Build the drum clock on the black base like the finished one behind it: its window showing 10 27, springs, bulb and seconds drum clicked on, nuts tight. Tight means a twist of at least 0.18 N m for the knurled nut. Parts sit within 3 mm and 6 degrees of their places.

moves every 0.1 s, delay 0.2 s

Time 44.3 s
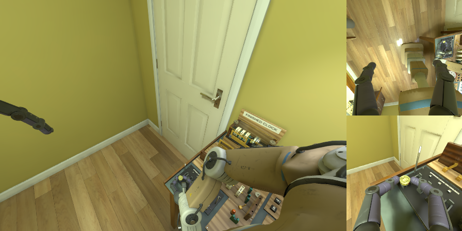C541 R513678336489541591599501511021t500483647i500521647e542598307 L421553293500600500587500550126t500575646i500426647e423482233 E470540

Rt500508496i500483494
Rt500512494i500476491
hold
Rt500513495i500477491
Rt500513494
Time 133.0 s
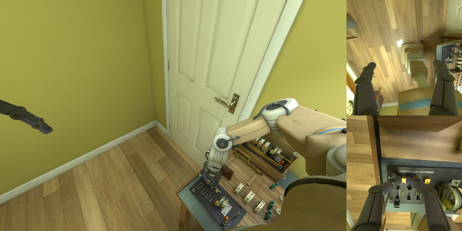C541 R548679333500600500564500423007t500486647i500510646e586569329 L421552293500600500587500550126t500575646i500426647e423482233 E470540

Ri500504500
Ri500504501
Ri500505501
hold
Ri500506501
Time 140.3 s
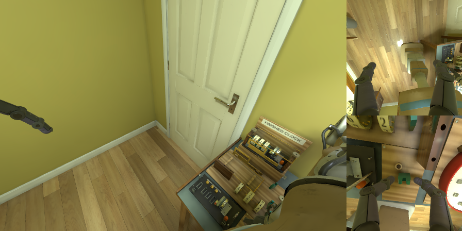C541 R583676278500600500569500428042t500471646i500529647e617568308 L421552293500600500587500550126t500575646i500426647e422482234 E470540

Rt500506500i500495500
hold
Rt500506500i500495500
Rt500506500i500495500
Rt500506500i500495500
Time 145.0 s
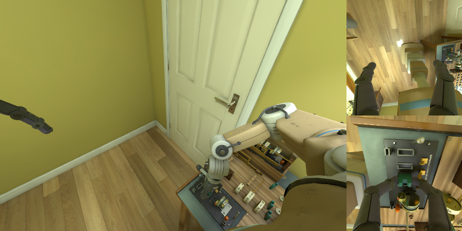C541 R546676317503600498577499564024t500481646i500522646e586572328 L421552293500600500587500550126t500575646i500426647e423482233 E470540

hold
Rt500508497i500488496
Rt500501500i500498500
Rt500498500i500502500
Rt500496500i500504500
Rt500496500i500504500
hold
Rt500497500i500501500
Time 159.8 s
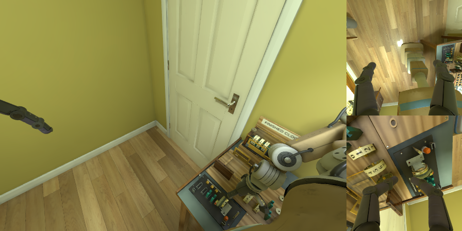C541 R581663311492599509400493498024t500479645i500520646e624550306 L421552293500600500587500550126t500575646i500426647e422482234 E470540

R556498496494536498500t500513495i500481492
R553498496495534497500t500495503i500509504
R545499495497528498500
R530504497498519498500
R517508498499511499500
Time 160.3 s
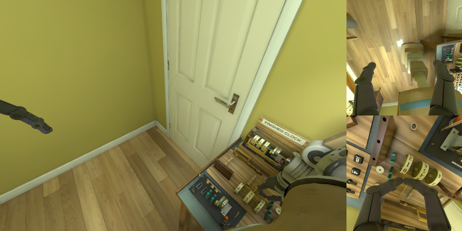C541 R608663309498600502416498554007t500486644i500509643e628540299 L420552293500600500587500550126t500575646i500426647e422482234 E470540

R506506498
R500501499500501499500
R499499499500500499500
hold
R500500499
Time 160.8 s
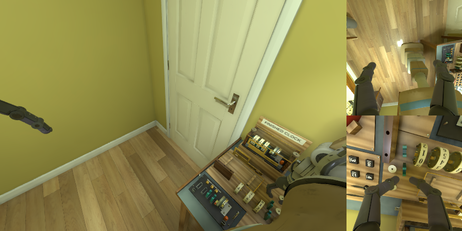C541 R614666309500600500425500566021t500481646i500519646e628541300 L420552293500600500587500550126t500575646i500426647e422482233 E470540

R500506498
R500512498
R500515498
R500515498
R499508499
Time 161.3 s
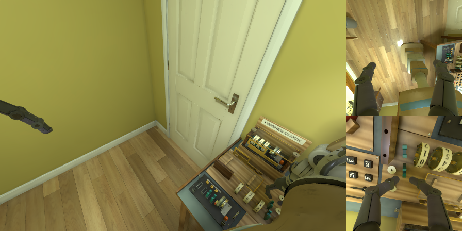C541 R615670309500600500425500566021t500481646i500519646e626546302 L420552293500600500587500550126t500575646i500426647e422482234 E470540

R499502499
hold
Rt500505500i500495500
hold
Rt500506500i500495500
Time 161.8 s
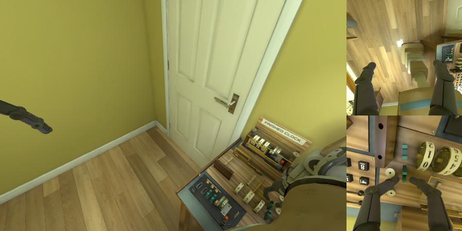C541 R614673309500600500425500566020t500482646i500518647e626548303 L420552293500600500587500550126t500575646i500426647e422482233 E470540

Rt500505500i500495500
Rt500505500i500495500
Rt500505500i500495500
Rt500502499i500498499
Rt500507496i500490495
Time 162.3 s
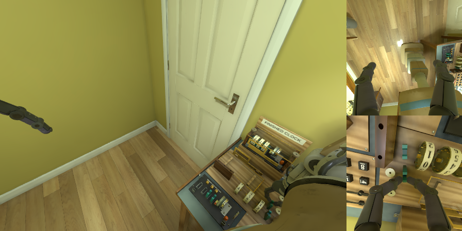C541 R614673309500600500425500566006t500490647i500512647e626548303 L420552293500600500587500550126t500575646i500426647e422482234 E470540

Rt500512493i500481490
Rt500516492i500476488
Rt500515493i500477489
hold
Ri500478489
hold
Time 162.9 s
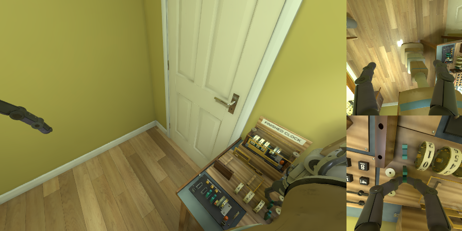C541 R614673309500600500425500566003t500491645i500510646e626548303 L420552293500600500587500550126t500575646i500426647e422482233 E470540

hold
R500486498
R499473499
R494463500500495500500
R488461501500487500500e508475483
R478472504500476500500
R468484507500467501500
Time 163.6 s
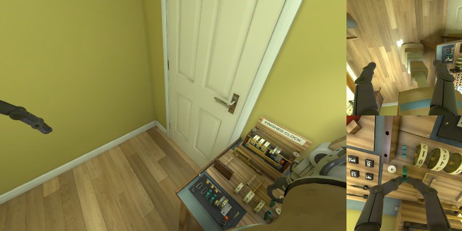C541 R612660309500600500419500559003t500491645i500510646e629537298 L420552293500600500587500550126t500575646i500426647e422482234 E470540

R463493508500460500500
R459497509500456500500
R458499509500455500500
R458499508500455500500
R457499508500455500500
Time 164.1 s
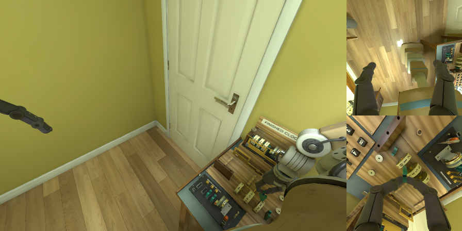C541 R592656314499600500401500490003t500491645i500510646e626542303 L420552293500600500587500550126t500575646i500426647e422482233 E470540

R457499509500456499500
R457499509500455499500
R458498509500455500500e472522526
R458498509500455500500
R459499509501456500500
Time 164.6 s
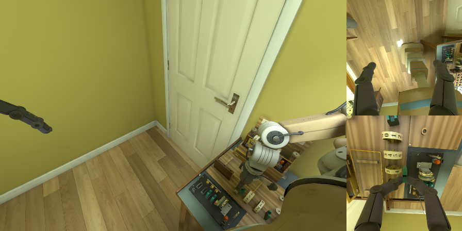C541 R570656319500600500442500418003t500491645i500510646e615557315 L421552293500600500587500550126t500575646i500426647e422482233 E470540

R457499508501455500500
R457498508500455500500
R458499508500455500500
R460501508500457500500e459503520
R466507506501463500500e462500517
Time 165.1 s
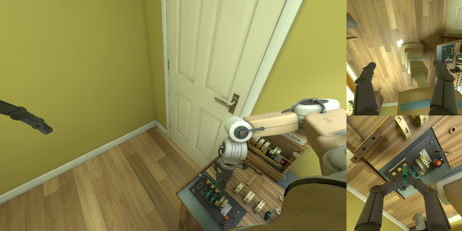C541 R549656324500600500514500401003t500491645i500510646e596566327 L421552293500600500587500550126t500575646i500426647e422482233 E470540

R473514506501471500500
R484521503501482500500
R493523500500491500500
R498515499
hold
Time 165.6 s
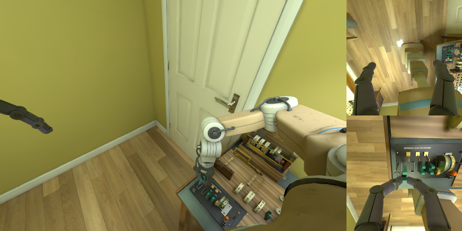C541 R535665327500600500563500422003t500491645i500510646e582569331 L421552293500600500587500550126t500575646i500426647e423482233 E470540

R500499498
hold
hold
R499499499500500498500
R498499500500500496500
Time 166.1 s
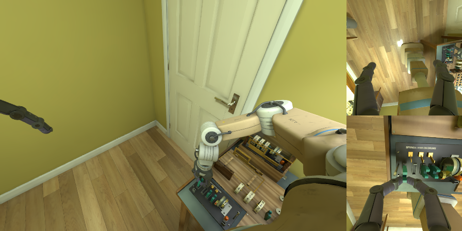C541 R535667327500600500563500423003t500491645i500510646e582570330 L421552293500600500587500550126t500575646i500426647e423482233 E470540

R499501500
R499503499
R500504498
R501504498
R500505498
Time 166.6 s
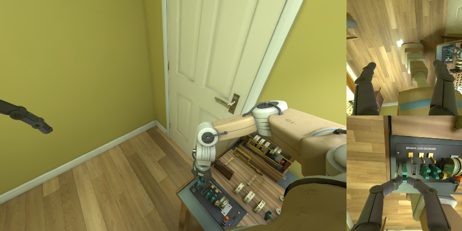C541 R535668327504600500563497423003t500491645i500510646e578571331 L421552293500600500587500550126t500575646i500426647e423482233 E470540

R499504499
R501497499
R502496500
hold
hold
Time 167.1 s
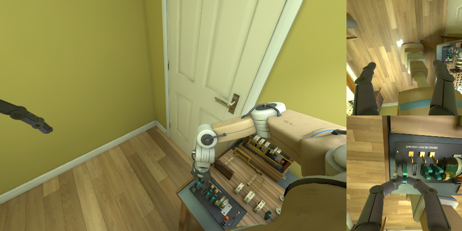C541 R535669327504600500563498423003t500491645i500511646e579572331 L421552293500600500587500550126t500575646i500426647e423482233 E470540

hold
hold
hold
R499501499
R500504499
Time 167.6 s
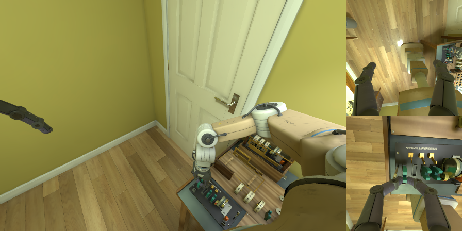C541 R535669327503600500563498423003t500491645i500511646e578572331 L421552293500600500587500550126t500575646i500426647e423482233 E470540

R500505498
R500504499
R500504499
hold
hold
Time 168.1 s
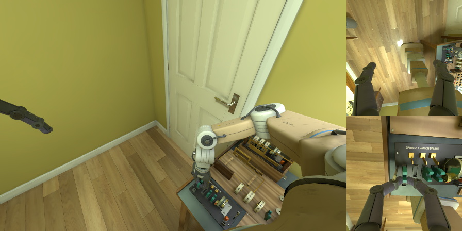C541 R535672327503600500563497423003t500491645i500511646e578573330 L421552293500600500587500550126t500575646i500426647e423482233 E470540

hold
Rt500509496i500486493
Rt500501499i500497499
Rt500498500i500502500
Rt500496500i500504500
Rt500496500i500504500
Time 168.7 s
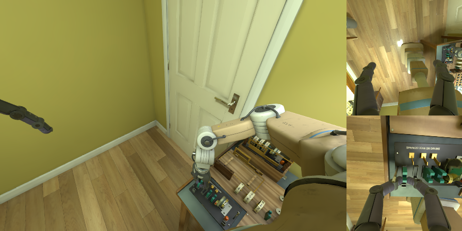C541 R535672327503600500563498423007t500489646i500512646e578573330 L421552293500600500587500550126t500575646i500426647e423482233 E470540

hold
Rt500497500
hold
R499499498i500501500
Rt500499500
hold
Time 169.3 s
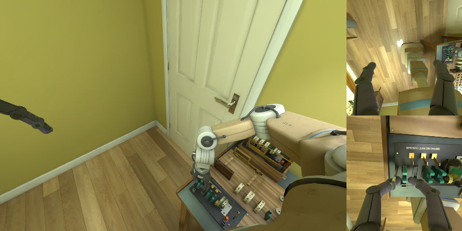C541 R535672327503600500563498423015t500484646i500516646e578573330 L421552293500600500587500550126t500575646i500426647e423482233 E470540

hold
R500487499
R501474499
R503462497500501500500
R508457495500505500500t500493500i500507500e509471509
R520467490500512500500t500487500i500513500e517469506
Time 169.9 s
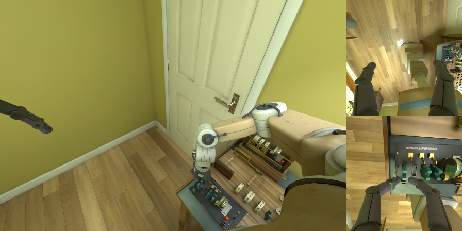C541 R535665327503600500563498422016t500483646i500516646e580569331 L421552293500600500587500550126t500575646i500426647e423482233 E470540

R534482484500519500500e529479497
R546495478500525500500
R552503475500529500500
R555507474501531501500
R556507474501532501500
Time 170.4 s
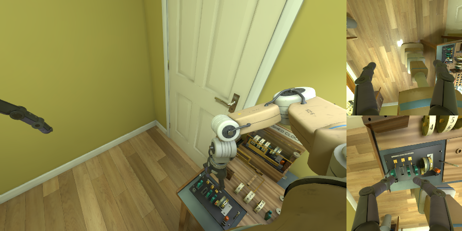C541 R555655319502600500530499405042t500470646i500529646e599559327 L421552293500600500587500550126t500575646i500426647e423482233 E470540

R555507474500531501500
R555507474500531501500
R556507475501531501500
R555506475501531500500
R552506476501529501500
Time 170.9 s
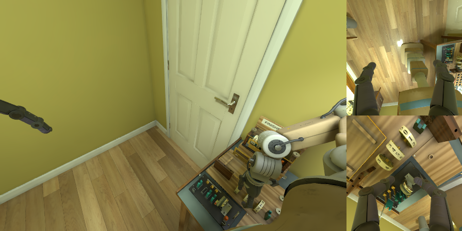C541 R582659307501600500477500403042t500470646i500529646e623549307 L421552293500600500587500550126t500575646i500426647e422482233 E470540

R543508480501524501500
R529512487500516501500
R515515493500509501500
R505510497
hold
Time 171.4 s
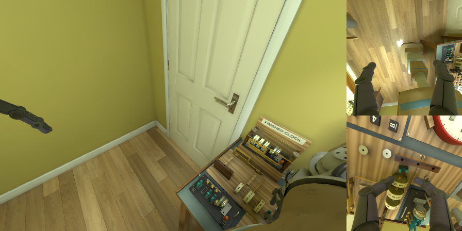C541 R604665298500600500439500421042t500470646i500529646e628544300 L420552293500600500587500550126t500575646i500426647e422482234 E470540

hold
hold
R500507498
R500516498500501500500
R499520499
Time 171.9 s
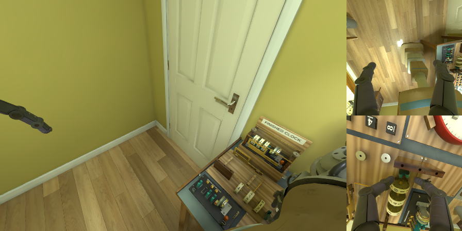C541 R605667297500600500438500422042t500470646i500529646e627546301 L420552293500600500587500550126t500575646i500426647e422482234 E470540

R499517499
R500510498
R500502498
hold
Rt500504500i500495500
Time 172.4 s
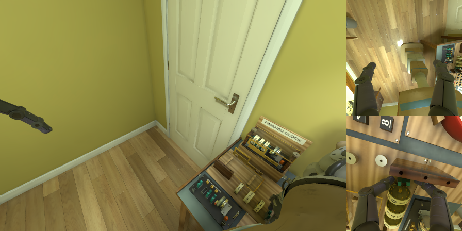C541 R605676297500600500437500422042t500470646i500529646e624553305 L420552293500600500587500550126t500575646i500426647e422482233 E470540

hold
Rt500504500
Rt500504500i500496500
Rt500504500i500496500
Rt500504500i500496500
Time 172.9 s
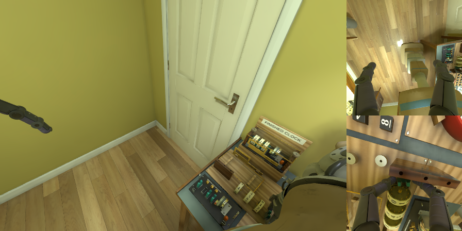C541 R605676297500600500437500422033t500475646i500525646e624553305 L420552293500600500587500550126t500575646i500426647e422482234 E470540

Rt500504500i500496500
Rt500501500
Rt500505498i500490497
Rt500510496i500483494
Rt500513496i500481493
Rt500513496i500481493
hold
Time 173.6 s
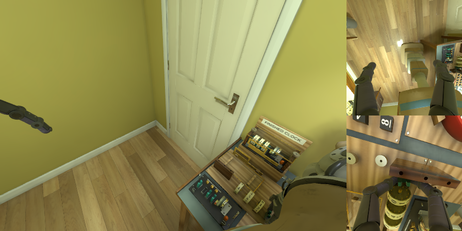C541 R605676297500600500437500422025t500479645i500520646e624553305 L420552293500600500587500550126t500575646i500426647e422482234 E470540

hold
R500486499
R499472499
R493461501500501499500
R484458504500502499500
R468469511500503500500
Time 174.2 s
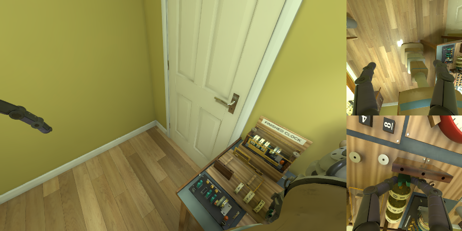C541 R604668297500600500437500423024t500479646i500520646e628544300 L420552293500600500587500550126t500575646i500426647e422482233 E470540

R453483518500504500500
R444493522500505500500
R441497523500505500500
R440498523500505500500e460534543
R438499523500506500500e450530545
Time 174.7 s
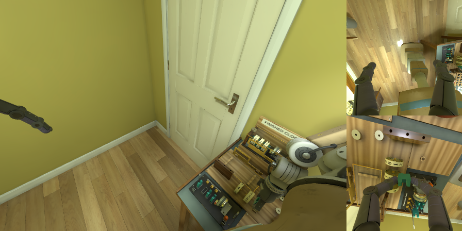C541 R579657307500600500431500428024t500479646i500520646e622551309 L420552293500600500587500550126t500575646i500426647e422482234 E470540

R440499523500506499500
R441500522500505499500
R449509519500505500500
R460519514500504500500
R477525508
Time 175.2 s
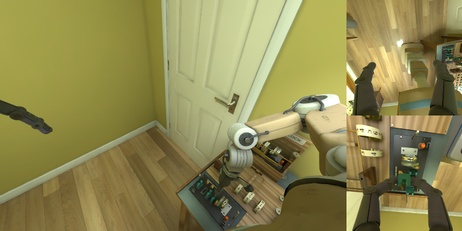C541 R550658319500600500425500434024t500479646i500520646e595564328 L421552293500600500587500550126t500575646i500426647e422482233 E470540

R489526503
R498516499
hold
hold
R499498499
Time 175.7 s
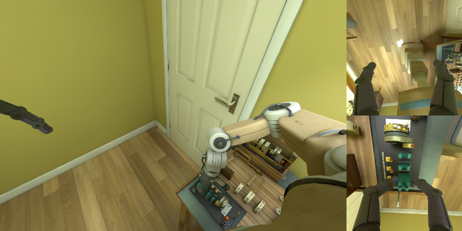C541 R542670322500600500423500436024t500479646i500520646e587571328 L421552293500600500587500550126t500575646i500426647e422482233 E470540

hold
R499499499501501500500
R500500499
R500502499
R500503499
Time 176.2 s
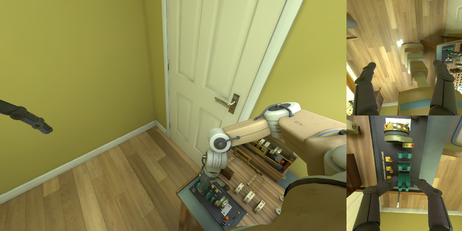C541 R542670322500600501423501437024t500479646i500520646e587571328 L421552293500600500587500550126t500575646i500426647e423482233 E470540

R500504498
R500504498
R500504499
R500504499
R500504499
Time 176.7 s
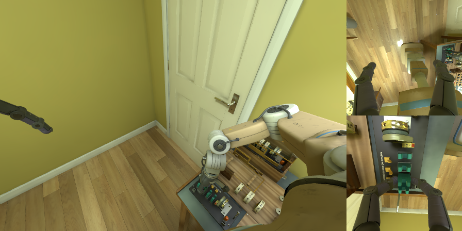C541 R542672322500600501423501437024t500479646i500520646e586572328 L421552293500600500587500550126t500575646i500426647e423482233 E470540

R500504499
R500504498
R500503498
hold
R500498499
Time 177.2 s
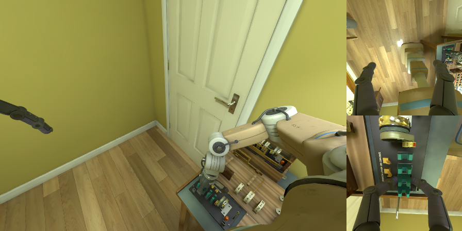C541 R542676323500600501423501437024t500479646i500520646e586574327 L421552293500600500587500550126t500575646i500426647e423482233 E470540

hold
hold
hold
hold
hold
Rt500510497i500486495
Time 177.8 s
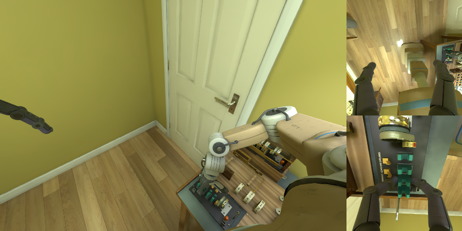C541 R542675323500600501423501437026t500478646i500521646e586574327 L421552293500600500587500550126t500575646i500426647e423482233 E470540

Rt500503499i500495499
Rt500499500i500501500
Rt500497500i500503500
Rt500495500i500504500
hold
R499499498t500498500i500503500
Rt500499500
Ri500502500
hold
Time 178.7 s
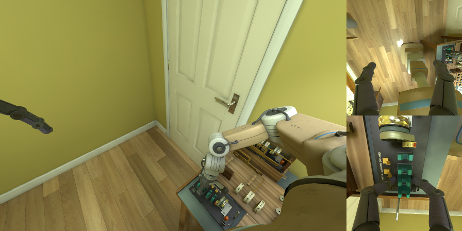C541 R542675322500600501423501437036t500473646i500526646e586574327 L421552293500600500587500550126t500575646i500426647e423482233 E470540

hold
R500488499
R501477499
R506471497
R515471496500500499500t500494500i500506500
R530479493502501497500t500483500i500517500
